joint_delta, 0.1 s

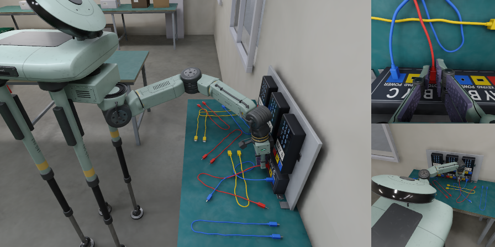R joints -37 102 96 83 -92 -78 -56, 862 -36 53, 23 4 -97, -16 99 0, 11. Torso joints 619. Base. Camera 673 -767 777, -15 79 -59, 99 17 -2

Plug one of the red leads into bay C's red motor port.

R497500500505500500498510 B500500500
